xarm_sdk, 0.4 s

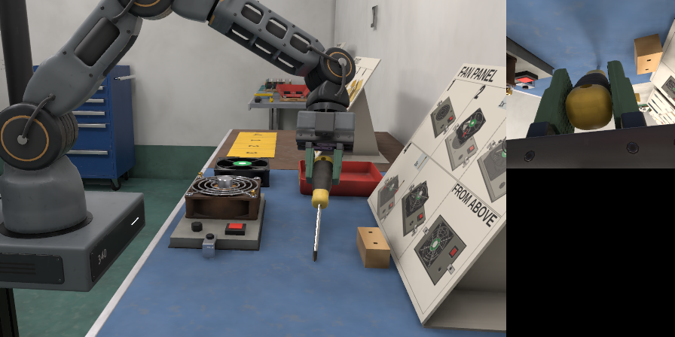R 556 -15 86, -6 -52 -85, 99 -11 0, 32. Base. Camera 503 -768 288, -8 97 -25, 100 9 1
arm.set_servo_cartesian([555.6, -15.1, 85.7, 179.9, 31.3, 83.6])
arm.set_gripper_position(288)
base.move(0.0, 0.0, 0.0)

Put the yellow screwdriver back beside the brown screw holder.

arm.set_servo_cartesian([556.2, -8.4, 71.8, 179.7, 25.2, 83.4])
arm.set_gripper_position(265)
